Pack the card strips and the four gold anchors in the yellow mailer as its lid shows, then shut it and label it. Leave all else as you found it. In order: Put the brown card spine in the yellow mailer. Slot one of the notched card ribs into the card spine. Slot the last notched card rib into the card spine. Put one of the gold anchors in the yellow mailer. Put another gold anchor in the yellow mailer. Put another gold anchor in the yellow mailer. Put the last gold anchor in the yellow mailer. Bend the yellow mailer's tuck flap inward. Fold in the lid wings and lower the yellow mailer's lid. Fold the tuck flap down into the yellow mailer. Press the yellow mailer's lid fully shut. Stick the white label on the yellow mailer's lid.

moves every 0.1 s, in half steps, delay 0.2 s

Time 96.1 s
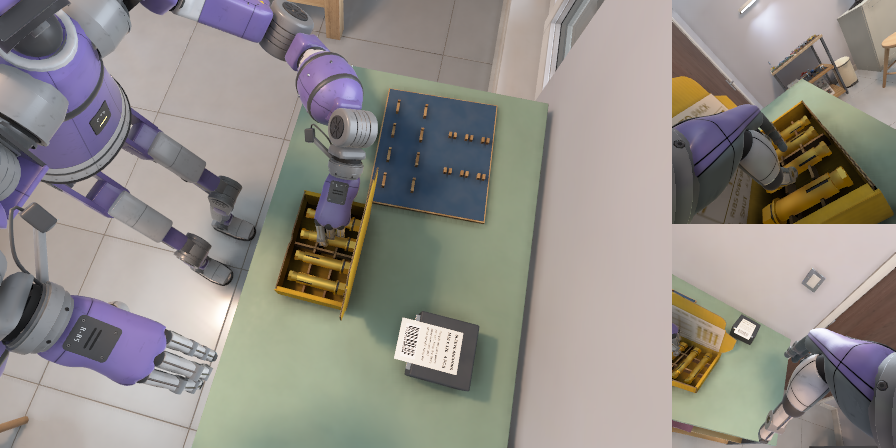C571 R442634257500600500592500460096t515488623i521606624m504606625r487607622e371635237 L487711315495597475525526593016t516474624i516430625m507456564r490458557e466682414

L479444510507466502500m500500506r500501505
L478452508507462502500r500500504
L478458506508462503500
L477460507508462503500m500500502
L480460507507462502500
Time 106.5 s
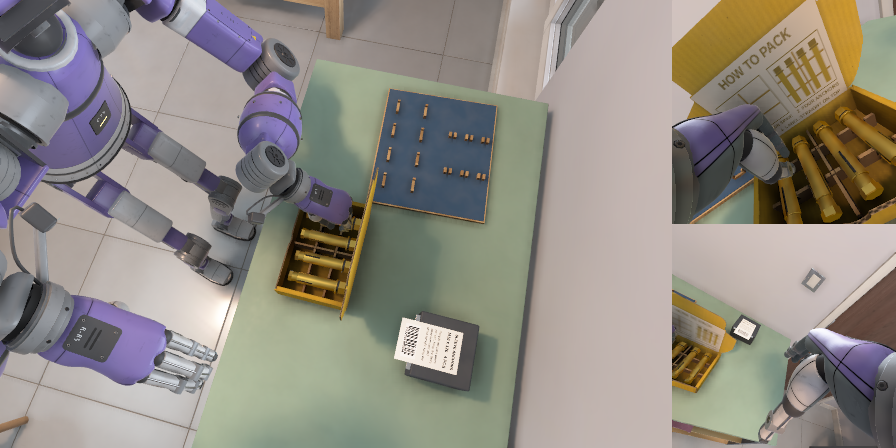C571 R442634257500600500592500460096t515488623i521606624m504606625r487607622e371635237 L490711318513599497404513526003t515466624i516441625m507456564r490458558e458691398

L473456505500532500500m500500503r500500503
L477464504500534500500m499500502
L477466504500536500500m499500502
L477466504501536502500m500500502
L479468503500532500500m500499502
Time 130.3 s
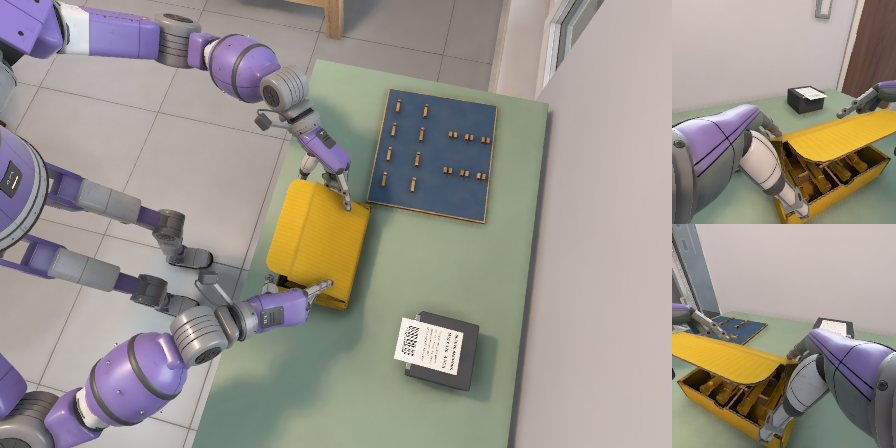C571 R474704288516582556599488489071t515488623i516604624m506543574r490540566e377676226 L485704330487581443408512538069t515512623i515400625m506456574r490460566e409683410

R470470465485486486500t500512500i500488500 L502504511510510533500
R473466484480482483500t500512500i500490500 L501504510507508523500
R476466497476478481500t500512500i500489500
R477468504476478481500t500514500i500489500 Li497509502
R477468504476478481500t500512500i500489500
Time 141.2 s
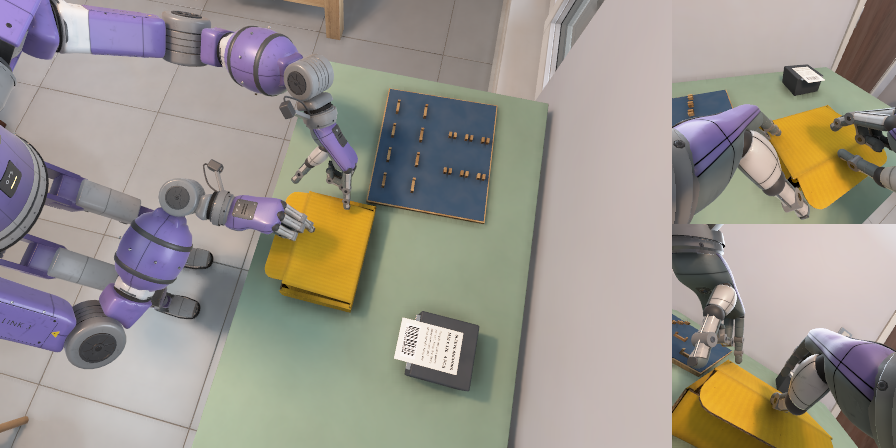C571 R475699313565575484572433482017t515525624i515569625m506544575r490540566e384697264 L484703333463578450411486544071t515512623i515396624m506456574r490460566e417676405

hold
hold
Rt501494502
hold
hold
hold
hold
hold
hold
hold
Rt501493500
hold
hold
hold
hold
hold
hold
hold
hold
Rt501494502
hold
hold
hold
hold
hold
hold
hold
Rt501493500
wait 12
Rt500494502
hold
hold
hold
R503492500t501493501 L507500499
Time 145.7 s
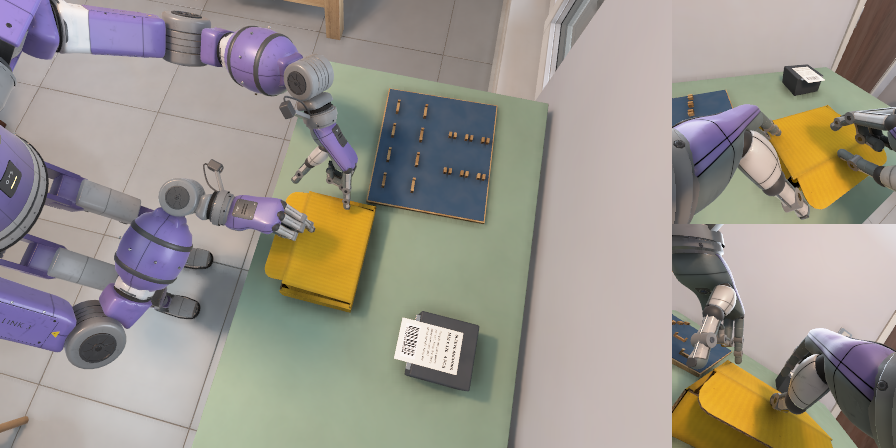C571 R475699313565575484572433482017t515524625i515569625m506544575r490540566e384697264 L484703333463578450411486544071t515512623i515396624m506456574r490460566e417676405

R500474500500502500500 L513500497
R490458504t500494500e513492502 L515498495
R477454507t499502499e510494502 L513498497
R465464509t499505499e501500502
R457476511t500505499e494506505
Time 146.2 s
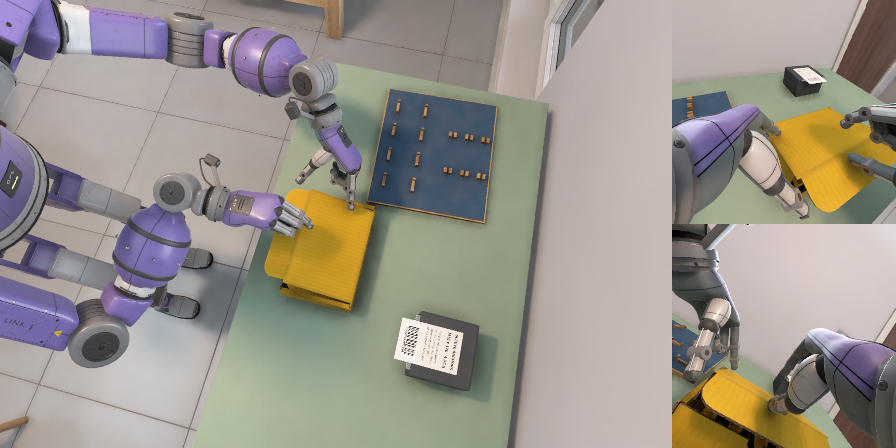C571 R474693313564575484572433481023t516518626i515569625m506544575r490540566e385696264 L487703333463578450411486544071t515512623i515396624m506456574r490460566e419675404

R455488512
R457496511
R472500508t500501500
hold
hold
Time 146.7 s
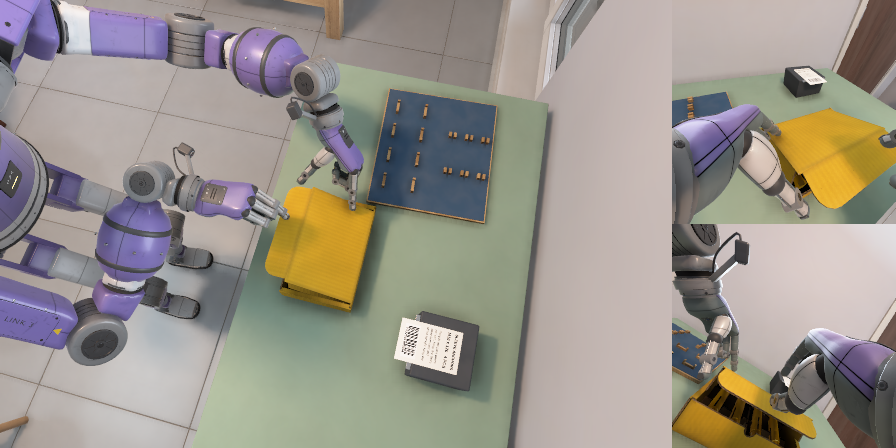C571 R463688316565574484572433481018t515524624i515569625m506544575r490540566e383697265 L487703333463578450411486544071t515512623i515396624m506456574r490460566e419675403

hold
hold
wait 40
Rt500496500i500504500 L508488501503500513500
R502502499t500491500i500510500 L517478498508498528500
R504504499t500488500i500513500 L523468496510496536500
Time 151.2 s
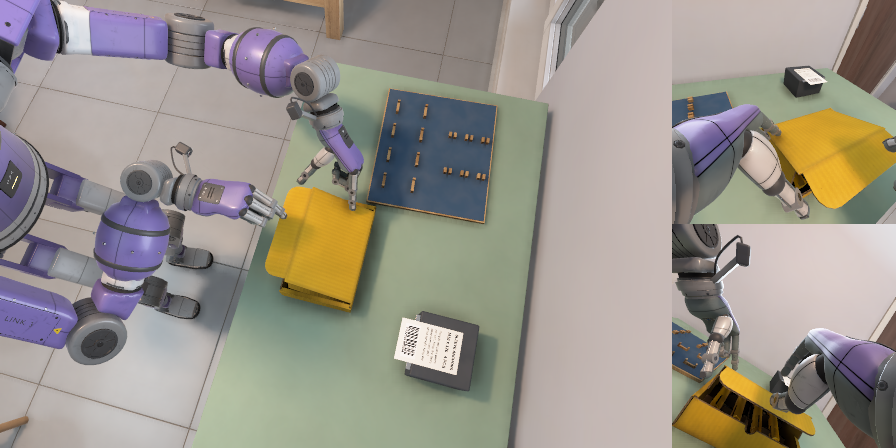C571 R463689316565575484572433481017t515524625i515569625m506544575r490540566e383698265 L487703333462578450411485544071t515512623i515396624m506456574r490460566e419675403

L524472495513492536500
R503502500 L529484485514482525500
R504502499499500498500i500501500 L535498473517472514500
Rt500499500 L538510467518466506500
R503502497 L539514466520464504500
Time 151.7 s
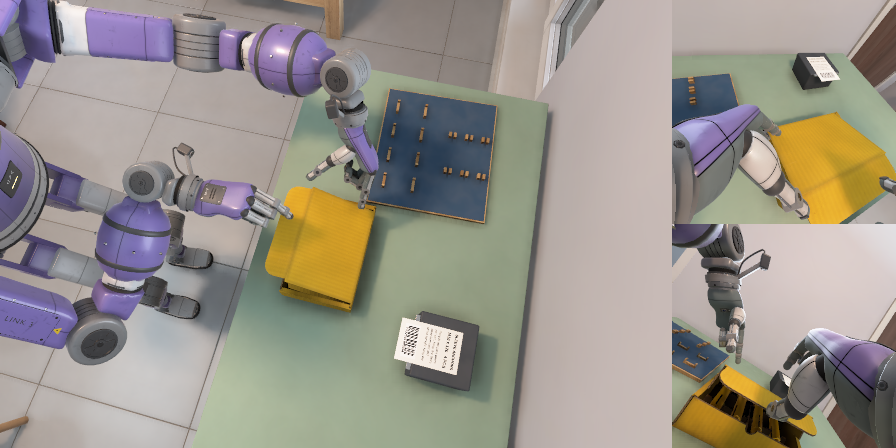C571 R463689316565575483572433481036t515512625i515582625m506544575r490540566e383698265 L493697331447570453415458533071t515512623i515396624m506456574r490460566e429663391

R503502497 L531524468519464507500
R504504499 L522534470518468511500
L507542481512478511500
R503502500 L496540490508486509500
L493528498
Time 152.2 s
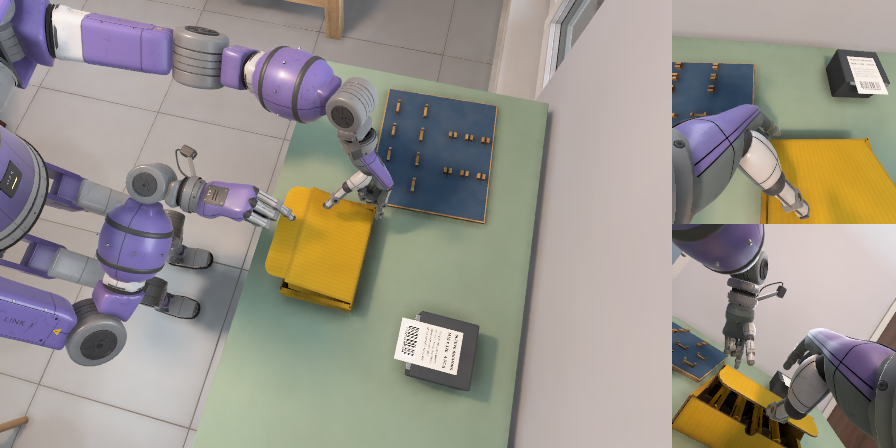C571 R464690316565574483572433482037t515511625i515582625m506544575r490540566e383698265 L501703322455574450414448500071t515512623i515396624m506456574r490460566e433658379

hold
hold
hold
hold
hold
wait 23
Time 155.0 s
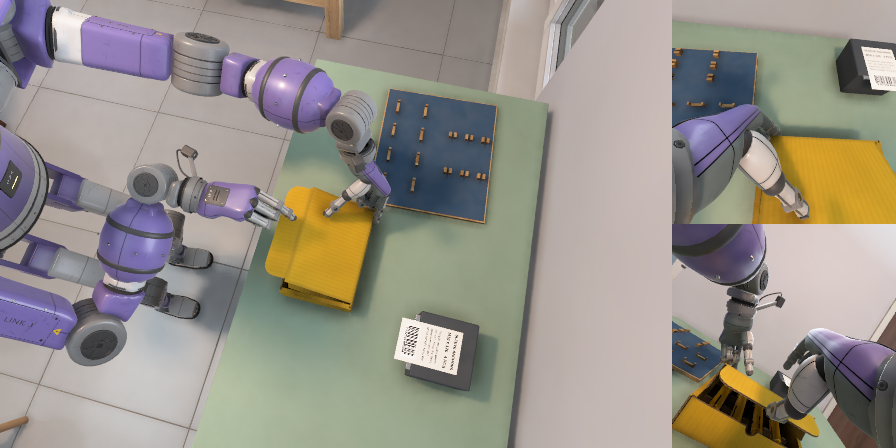C571 R465690316565574483572433482037t515511625i515582625m506544575r490540566e383698265 L500708322455574450416446496071t515512623i515396624m506456574r490460566e432659377

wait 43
R510506499
R519512497501500502500
R519514497
R513514497
R509514498
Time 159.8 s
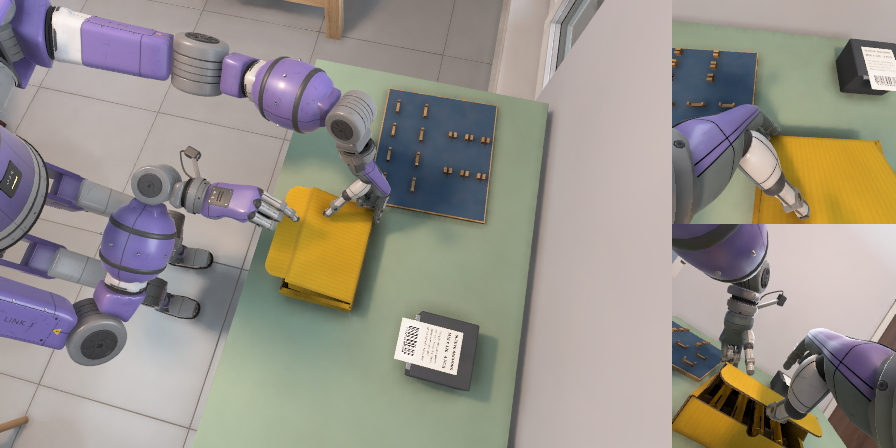C571 R466691315565574483572433481037t515511625i515582625m506544575r490540566e383698265 L500708322455574450416446496071t515512623i515396624m506456574r490460566e432659377

R510516496
R513518494
R516518494e503496495 Li500498499
R519518494t500505500e506494495
R520518493
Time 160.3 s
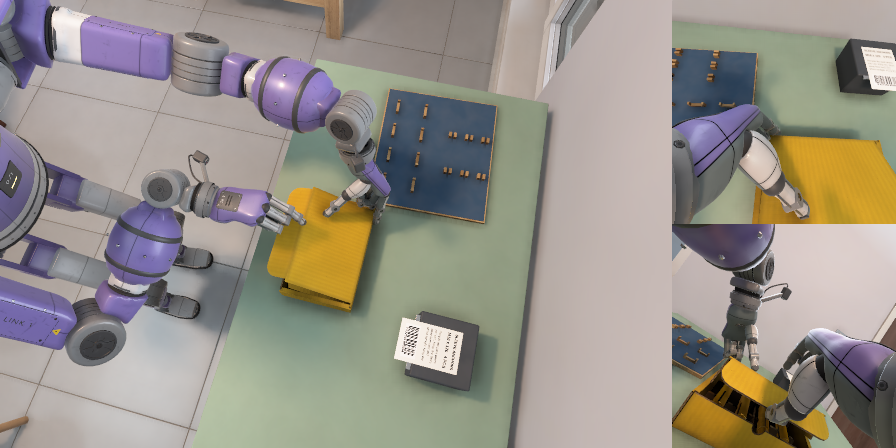C571 R469695315564575484572434481040t515508624i515582625m506544575r490540566e383698265 L500708322455574450416446496071t515512623i515396624m506456574r490460566e432659377

R522518492t501507500 Li500497499
R525516492t501508500
R528510492t501509500
R530504492t500509500 Li500499500
R529498491t500509500 Li500501500
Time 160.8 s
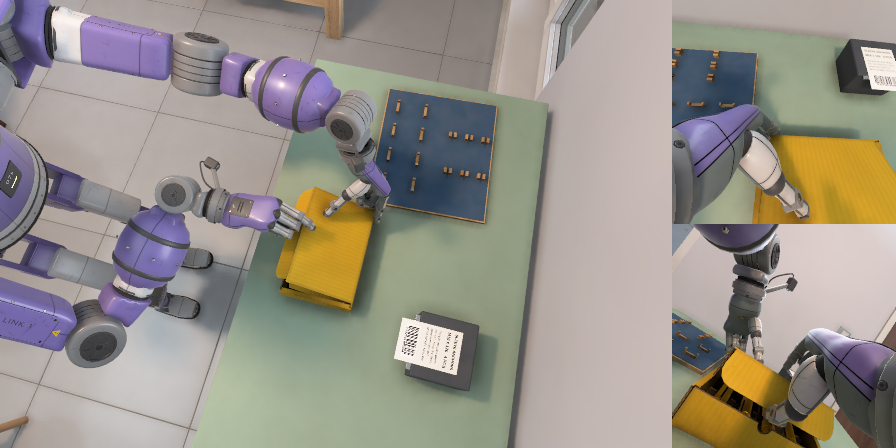C571 R473699314564575484573434481041t515507624i515582625m506544575r490540566e384697264 L500708322455574450416446496072t515512623i515394624m506456574r490460566e432659377

R528492492t500510499
R523490493
R520488493t501510499
R515490495t501510500
R509492498 Lt498499500
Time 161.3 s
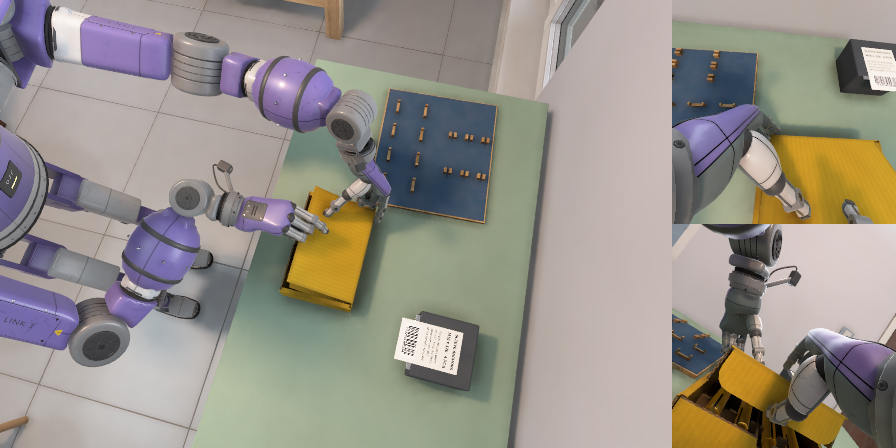C571 R479699312564575484573434481039t515509624i515582625m506544575r490540566e386695265 L500707322455574450416446496072t516513623i516394623m506456574r490460566e432659376

Rt501511500 Lt497499500
Rt501511500
Rt501511500
Lt497499500
Rt501511499
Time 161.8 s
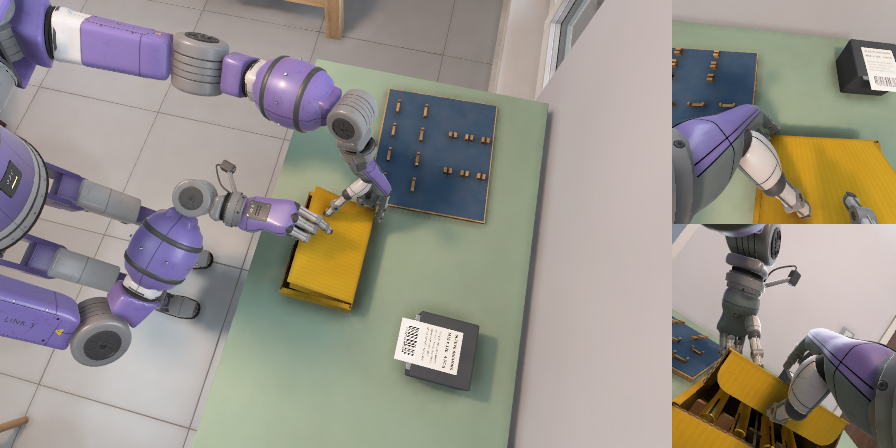C571 R481698312564575484573434481038t515510624i515582625m506544575r490540566e387695265 L500707322455574450416446496072t517512623i516394623m506456574r490460566e433659376

Lt496499499
hold
hold
Lt496497500
Lt496494502
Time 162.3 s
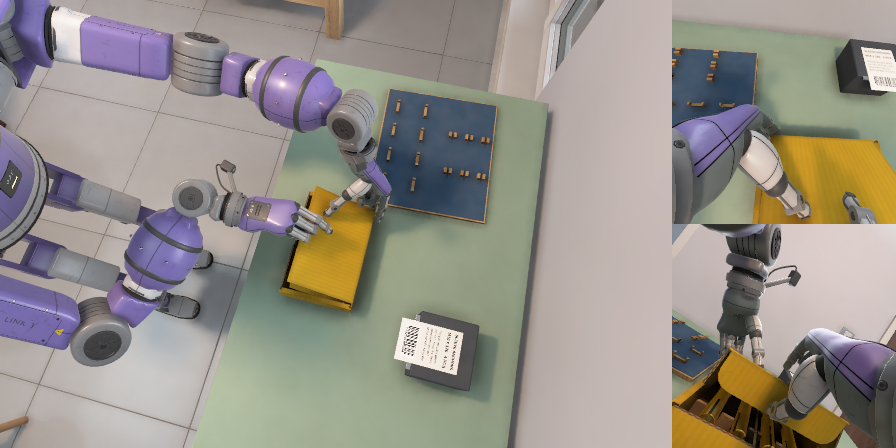C571 R481698312564575484573434481036t515512624i515582625m506544575r490540566e387695265 L500707322455574450416446496073t516513622i516394623m506456574r490460566e433659376

L500506500t495493502
hold
Rt501508499
Lt495495500
Rt501508500
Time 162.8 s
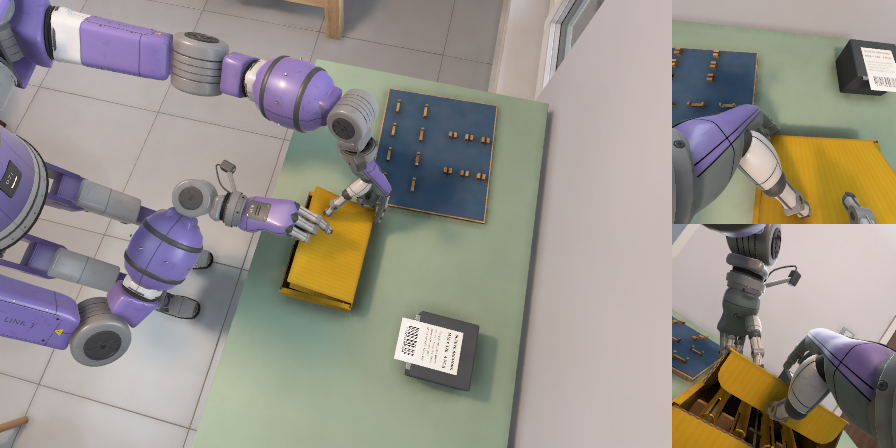C571 R481698312564575484573434481036t515512624i515582625m506544575r490540566e387695265 L500707322454574450416445496072t516512623i516394623m506456574r490460566e433659376

hold
Lt494495500
Rt500508500
hold
hold
hold
Rt500508499
hold
Rt501507499 Lt495496501
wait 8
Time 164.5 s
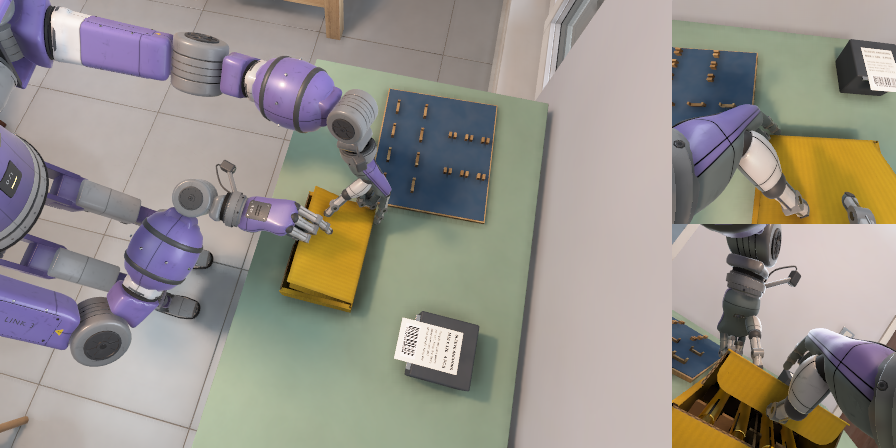C571 R481698312564575484573434481037t515511624i515582625m506544575r490540566e387695265 L500707322455574450416445496071t515511623i516394623m506456574r490460566e433659376

Rt500508500
hold
hold
Lt496496500
hold
hold
Lt495496500
hold
Lt496497500
hold
hold
hold
hold
hold
Lt497496500
hold
Rt501508499
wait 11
R502498499t500507500
R499502498 L498510501498498489500
R496508498497502497500 L494512502496498477500
R493516501 L491516505495500473500e474548565
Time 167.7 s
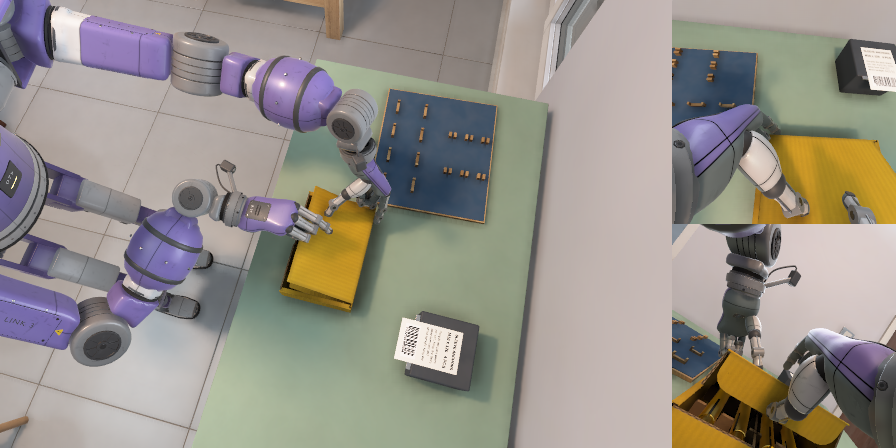C571 R481698312564575484572434481037t515511624i515582625m506544575r490540566e387695265 L500707322455574450416445496070t516510622i516394623m506456574r490460566e433659376

R491520502500500497500 L491516502493500474500e475540556
R490522501 L491520502493500474500
R492522499e493504495 L491518502495500476500
R496512501 L494512502497500484500
hold
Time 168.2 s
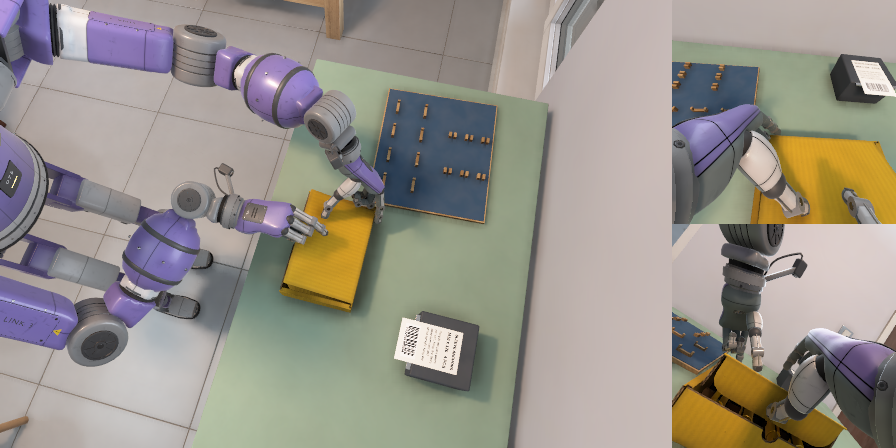C571 R478703312565574483572433481037t515511624i515582625m506544575r490540566e384697265 L499709322470579446407463498070t516510622i516394623m506456574r490460566e427668389

hold
Rt501507499 L500510500500500497500
hold
hold
Rt501507500
hold
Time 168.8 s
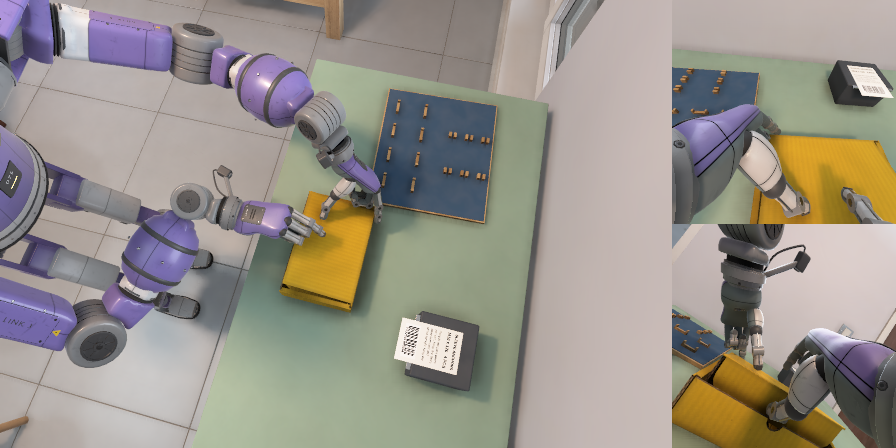C571 R477705312565574483572433481036t515512624i515582625m506544575r490540566e384697264 L499710322475579444405469498070t517510622i516394623m506456574r490460566e425671392

hold
hold
Lt495497500
hold
hold
Rt502506500 Lt494497500
hold
hold
R504498499
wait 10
Lt494497500
hold
Lt493497501
hold
hold
Lt493497500
hold
hold
Rt501506500
hold
hold
Lt494497500
hold
hold
hold
hold
Rt502506500
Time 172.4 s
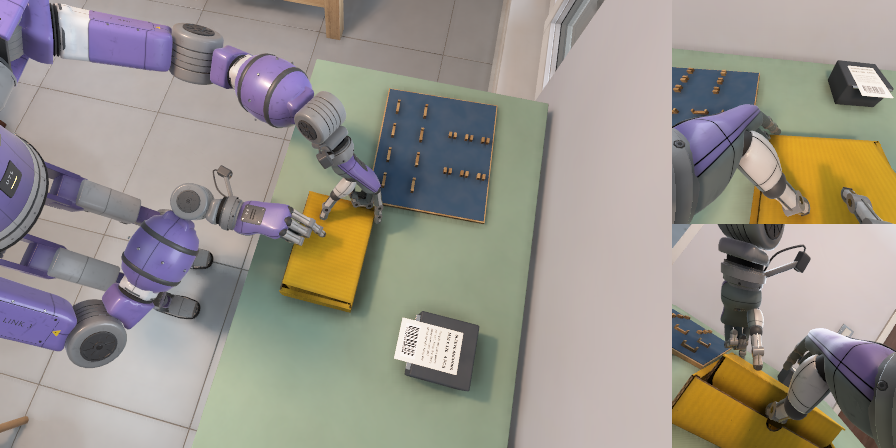C571 R477705312565574483572433481037t516511625i515582625m506544575r490540566e384697264 L499710322475579444405469498070t517510622i516394623m506456574r490460566e425671392

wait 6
R495496497501496504500t501505500i500499500 Lt495497500
R485494495502490509500t500501500i500493500
R475492487502484511500t499500500i500488500
R471496475502480514500t498501500i500498500
R471502464500476516500t500511499i501494499m500500498r500500499
R475504458500474516500t499502500i500498500m500499500r501500500
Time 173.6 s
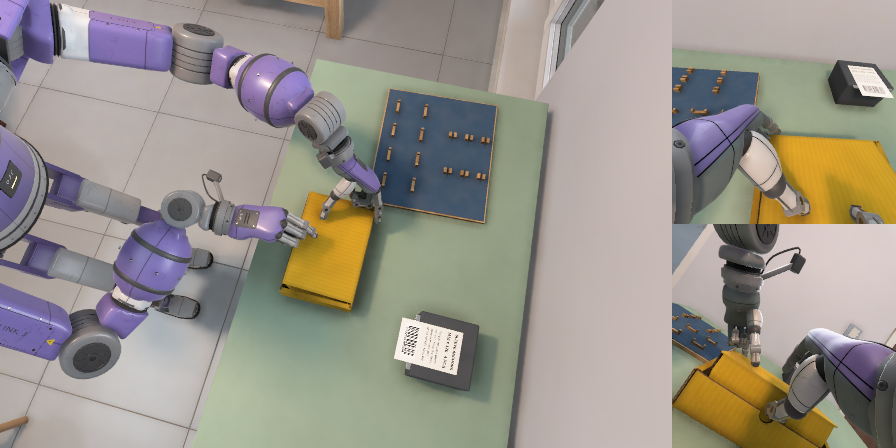C571 R473704311561578489577438487032t516512625i515574625m506544574r490540566e382696260 L499710322475579444405468498070t517510622i516394623m506456574r490460566e425671392

R478504456502474514500t500505500i500496500m500499500r500500501e478466416
R479504457500476513500t500504500i500497500m500500501r500500501e479462420
R483504465501480510500t500505500i500497500e482466439
R488502476501486507500t500505500e485474458
R494502487501492504500i500498500
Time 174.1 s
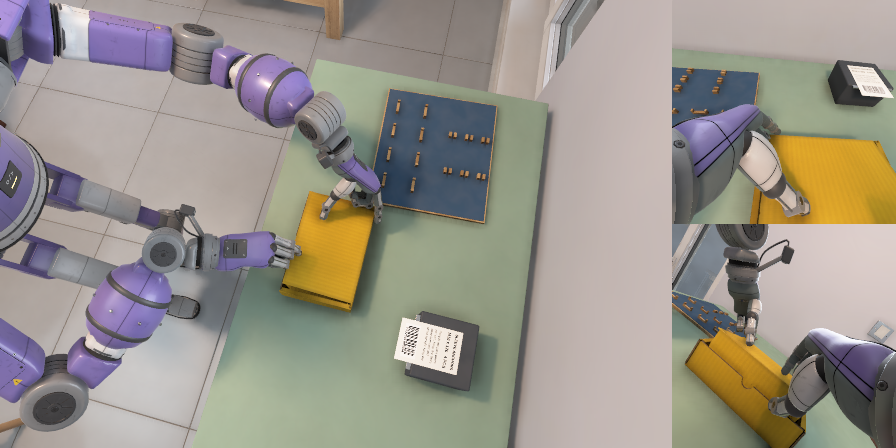C571 R466705301552585502585448504022t515519624i515571625m506543574r490540566e376690240 L499710322475579444405469498070t517510622i516394623m506456574r490460566e425671392

Rt501514497i502487497m500500498r500500497
Rt500502500i499500500m500501500r500500499
R500500500t500505499i500496499m500500499
Rt499495501i499506501m500500501r500500501
Ri499505501r500500501
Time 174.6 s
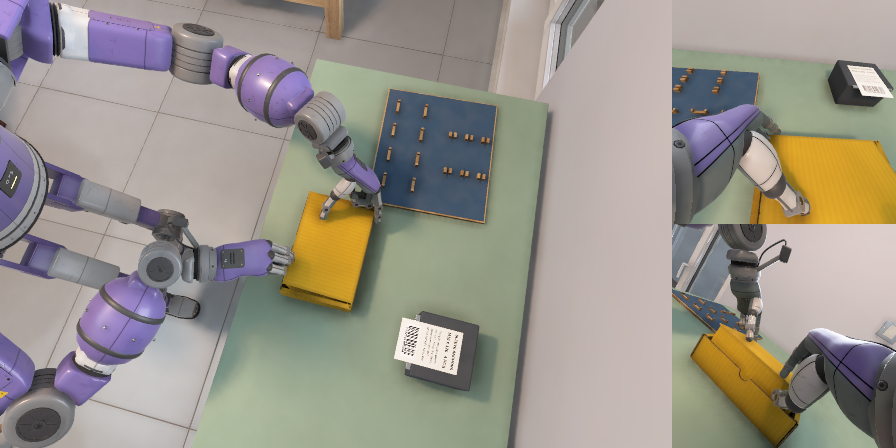C571 R465705299550587505586450508011t516528624i516566625m506544573r490540565e374686234 L499710322475579444405469498070t517510622i516394623m506456574r490460566e425671392

hold
Ri500501500 L500496500502500496500t497486503i499513502
Ri500499500 L501474502503500495500t498481502i500518502
L500458506506504489500t499482502i500511502
L490450506508510482500t500489500i500500501
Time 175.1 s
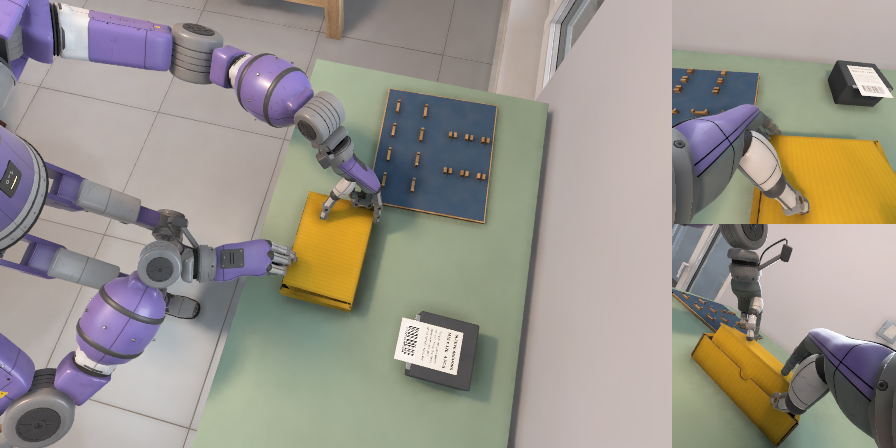C571 R465705299550587505586450508017t515525624i515570625m506543574r490540566e374686234 L499709322475580445405469498063t516505624i515399624m506456574r490460566e425671392

L480462507510514475500t500492500
L474478507511516472500t500493500
L471490506511516470500t500492500
L468492506511516470500t500492500i500499500
L468492506511516470500t500492500
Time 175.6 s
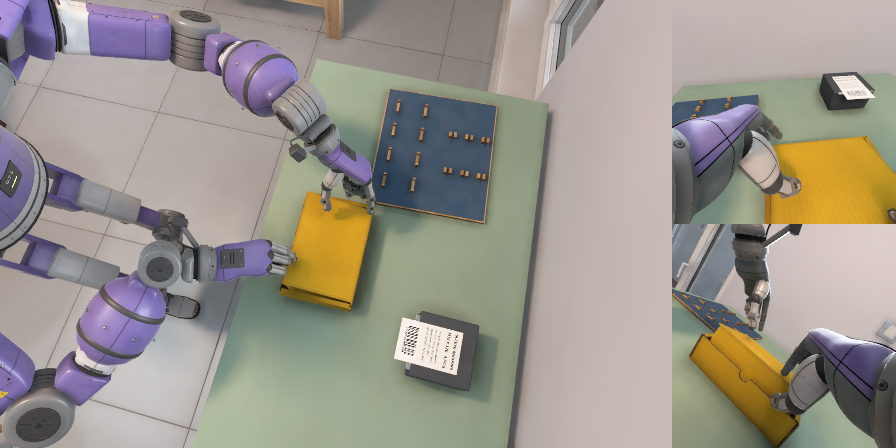C571 R465705299550587505586450508017t515525624i515570626m506543574r490540566e374686234 L495700324486588454401488506042t515486625i515402626m506456574r490460566e424670398

L468492506511518470500t500501500i500504501
L468492506509518468500t501493498i501515501m500500498r500500498
L468494506509518471500t500499500i500504500m500501500r500499500
L468494506509518471500t500499500i500504499r500500501e479500537
L468494506511516470500t499501501i499505499m500500501r500500501
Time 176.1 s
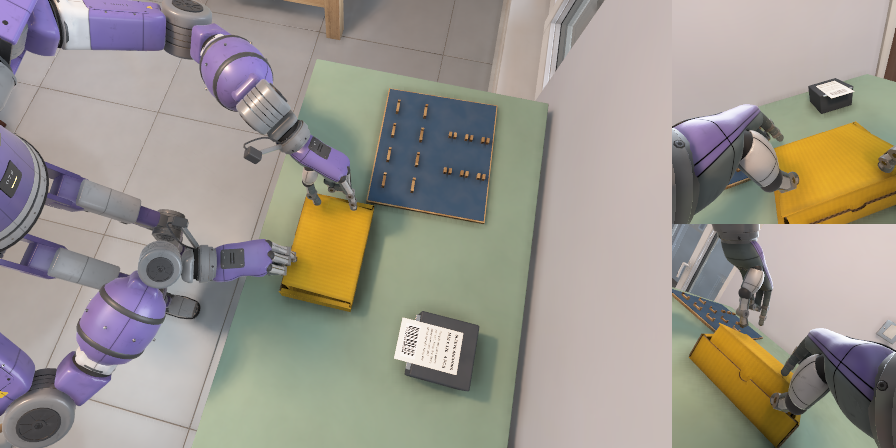C571 R465705299550587505586450508017t515525624i515570626m506543574r490540566e374686234 L488698326506593463403515521029t515478624i516411627m506456573r490460565e418672408

L467494508511516470500i500508499
L468492506511518470500t500498500i500510500
L470494508511518470500i500511500
L470494508509516471500i500512500
L467508502509516474500t501494499i501505499
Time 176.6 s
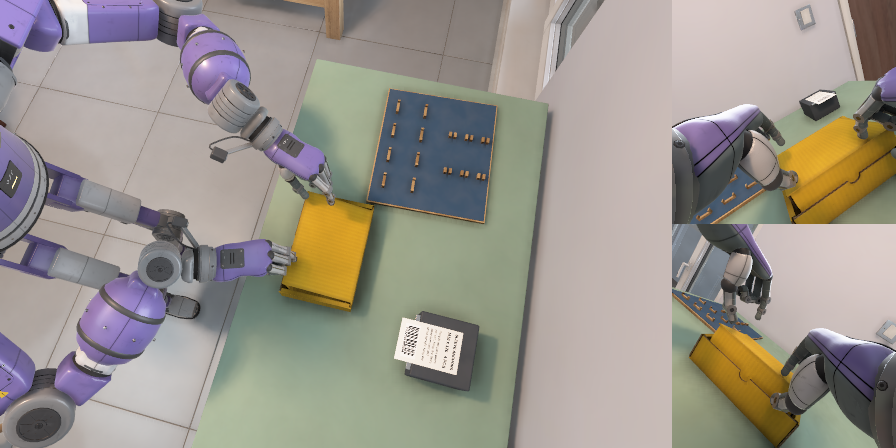C571 R465705299550587505586450508017t515525624i515570626m506543574r490540566e374686234 L480696328527591469415537537024t515477624i515420626m506456574r490460566e412673417

L467528492509514477500t501484496i501512497m500500497r500500497
L472544482505508485500t500501500i500502500m499500500r499500500
L479548479502504493500t500497499i500508499m500500499r500500499
L488538484t499509502i499498501m500500502r500500502
L496518493t500505501
